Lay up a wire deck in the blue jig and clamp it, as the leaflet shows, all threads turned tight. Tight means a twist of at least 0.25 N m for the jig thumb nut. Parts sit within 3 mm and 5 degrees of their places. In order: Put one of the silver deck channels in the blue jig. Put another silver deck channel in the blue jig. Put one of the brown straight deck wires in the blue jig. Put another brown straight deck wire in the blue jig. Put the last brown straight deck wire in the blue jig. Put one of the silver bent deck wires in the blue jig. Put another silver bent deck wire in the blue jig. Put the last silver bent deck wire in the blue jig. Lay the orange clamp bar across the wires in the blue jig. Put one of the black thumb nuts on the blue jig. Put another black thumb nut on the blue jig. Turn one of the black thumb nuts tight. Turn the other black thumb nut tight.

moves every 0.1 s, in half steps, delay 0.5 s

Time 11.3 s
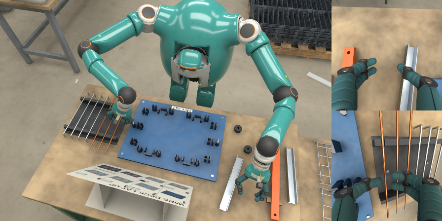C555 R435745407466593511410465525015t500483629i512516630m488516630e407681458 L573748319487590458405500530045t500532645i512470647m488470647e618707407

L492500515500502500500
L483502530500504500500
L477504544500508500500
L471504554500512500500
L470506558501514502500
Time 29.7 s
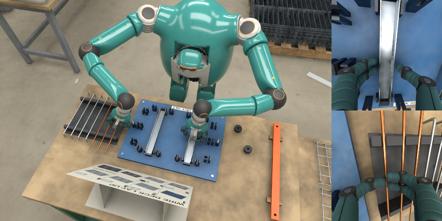C555 R432755407466594510410465525000t500490629i512507630m488507630e407685459 L523753388490599503404490526042t500530645i512471647m488471647e602699399

R554466491501464504500t500507496i500495497m500495497 L594488464495500497500
R563480489499464504500 L596498463
R567488486499464504500 L596500463495500497500
R567496488501464504500t500508495i500494497m500493497 L596500463
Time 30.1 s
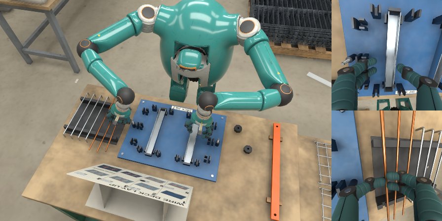C555 R433746406465594507408465517000t500490630i512507631m488507631e406682459 L529742385491600500404492526044t500531645i512470647m488470647e605693399

R565498488501464504500 L598500463495500497500
R565500488499464502500t500509494i500493496m500492496 L598500463495500497500
R567498488499466502500 L596498463496500499500
R567500488499464502500t500511493i500492496m500492495 L596500463496500499500
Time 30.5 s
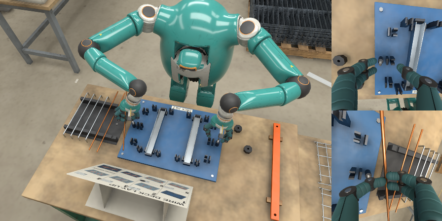C555 R447740404462592496408461489000t500490630i512507631m488507631e411678453 L552739377492600496404494526044t500531645i512470647m488470647e625687406

R567500488499464502500 L595500461495500497500
R567500488497464503500t500512492i500491495m500491494 L595500461495500497500
R565500488497464503500 L596500463495500497500e532474533
R565498488499464502500 L594504464495500497500
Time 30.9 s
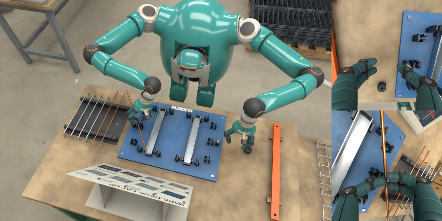C555 R461739401462591485415459466000t500490630i512507631m488507631e418678446 L572739369494600493404496527044t500531645i512470647m488470647e638683414

R565498486499464502500t500513491i500490494m500490493 L590510465494500500500
R565500486496464501500 L573524470496498499500
R565500488496464501500t500514490m500489493 L556536476495498497500
R565502488497464503500i500489493m500489492 L531540485
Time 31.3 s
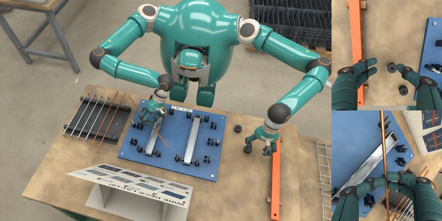C555 R474739398465590475427457447000t500490630i512507631m488507631e424678441 L591739361495599490404497527044t500531645i512470647m488470647e644680420

R565506486497464503500 L512536492
R561516489496464501500t500515489i500488493m500488492 L501522498
R553524489496466501500 L499508498
R535530492498472501500t500516488i500487492m500487491
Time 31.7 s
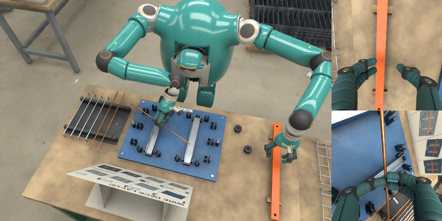C555 R489739395473589463446454429000t500490630i512507631m488507631e433678435 L609744354496599487404499526044t500531645i512470647m488470647e649678425

R518530497498478499500
R506520500498486499500t500517487
hold
R500500500500500500500t500518486i500486491m500486490
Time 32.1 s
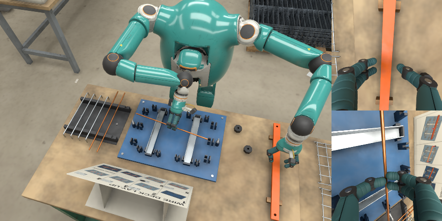C555 R502742393481588455465452420000t500490630i512507631m488507631e439679433 L611749353496599486404500526044t500531645i512470647m488470647e649680425

hold
hold
R497512503
R493522506501500502500
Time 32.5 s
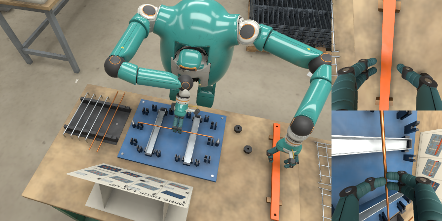C555 R505747392488587452476450416000t500490630i512507631m488507631e440682432 L611749353496599486404500526044t500531645i512470647m488470647e649680425

R495524505
R499518502
R500516500
R500514500
R500512500
R500510500t500514490i500489494m500489493
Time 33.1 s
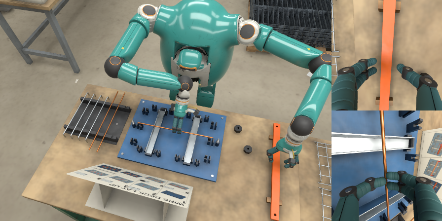C555 R505750393487587452477450416000t500490630i512507631m488507631e440684432 L611749353496599486404500526044t500531645i512470647m488470647e649680425

R500508500t500505497i500496498m500496498
R500504500t500499500i500501500m500501500
Rt500497500i500502500m500502500
Rt500496500i500504500m500504500
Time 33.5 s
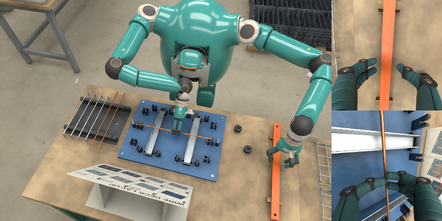C555 R505753392487587452477450416000t500490630i512507631m488507631e440685432 L611749353496599486404500526044t500531645i512470647m488470647e649680425

Rt500495500i500505500m500505500
Rt500494500i500509500m500509500
R500500500i500507499m500507499
Rt500498499i500504499
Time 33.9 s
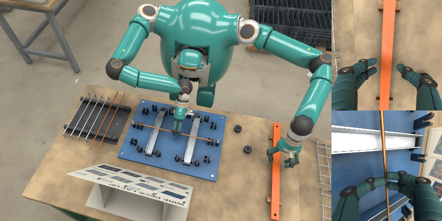C555 R505754392487587452477450416000t500490630i512507632m488507631e441686432 L611749353496599486404500526044t500531645i512470647m488470647e649680425

Rm500501500
R501492504500502500500
R503476510500506500500
R506458513500514500500
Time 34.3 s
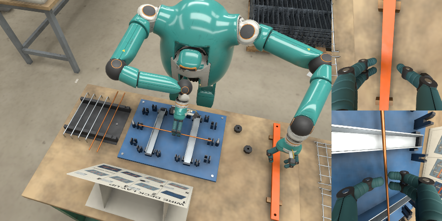C555 R504755392487587452477450416010t500485630i512512631m488512631e441686432 L611749353496599486404500526044t500531645i512470647m488470647e649680425

R506442513500524500500
R501430510500530500500
R486426510502534499500
R466436512502536499500e497458503
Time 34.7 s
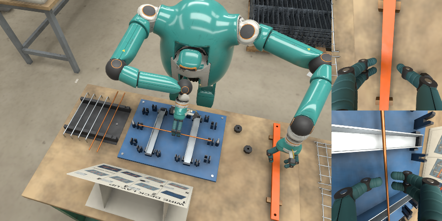C555 R504754393486587452476450416016t500483629i512516630m488516631e441686432 L611749353496599486404500526044t500531645i512470647m488470647e649680425

R443456512500538500500e480450510
R427476514501538502500e467452515
R419492516501536502500e460458519
R419496516500536500500e455472525
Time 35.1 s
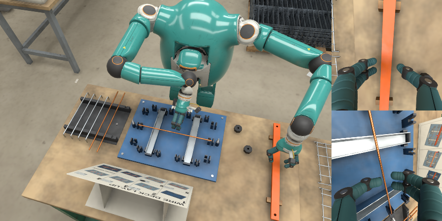C555 R505742395479587455464450421016t500483629i512516630m488516631e444680431 L611749353496599486404500526044t500531645i512470647m488470647e649680425

R419498516502536499500e454484527
R419500516502536499500e458476528
R419502514500538500500e459476530
R419498514500536500500e457486531
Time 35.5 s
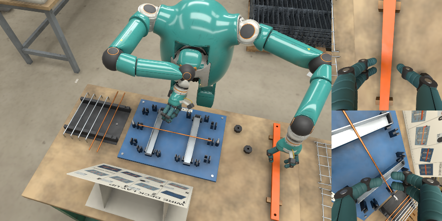C555 R494732398468587463444451434016t500483629i512516630m488516631e440671433 L611749353496599486404500526044t500531645i512470647m488470647e649680425

R419500516500536500500e455496533
R417502517500536500500
R419498514500536500500
R419506516500536500500
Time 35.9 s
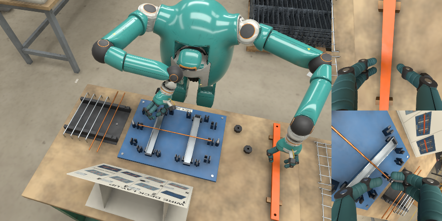C555 R476732402459587473428451451016t500483629i512516630m488516631e430665439 L611749353496599486404500526044t500531645i512470647m488470647e649680425

R419514516501536502500
R423522515501536502500
R427536514500536500500
R433544514500536500500
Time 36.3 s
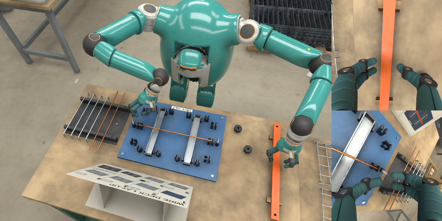C555 R456732406453587486416451475016t500483629i512516630m488516631e418663448 L611749352496599486404500526044t500531645i512470647m488470647e649680425

R445550511500534500500
R459550509500528500500
R471542506500522500500
R482528503498516501500
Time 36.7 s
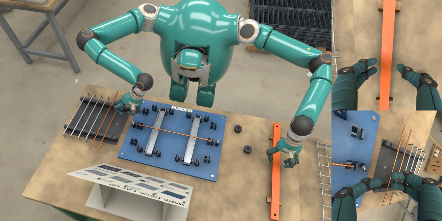C555 R439735410451587500413451498016t500483629i512516630m488516631e410666455 L611749353496599486404500526044t500531645i512470647m488470647e649680425

R492514502
hold
hold
hold
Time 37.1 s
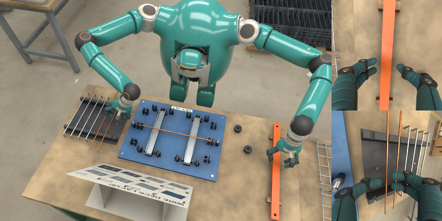C555 R428746412453587512415451518016t500483629i512516630m488516631e408672457 L611749353496599486404500526044t500531645i512470647m488470647e649680425

hold
R494512502
R488524503
R485528506
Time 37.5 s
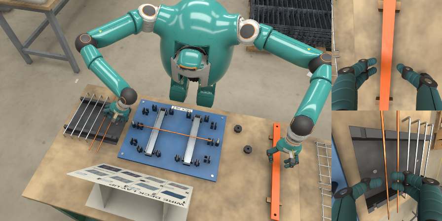C555 R427749413453587514416451523016t500483629i512516630m488516631e407673458 L611749353496599486404500526044t500531645i512470647m488470647e649680425

R487524504
R490518503
R494512502t500504500i500496500m500496500
R496506501t500505500i500495500m500495500
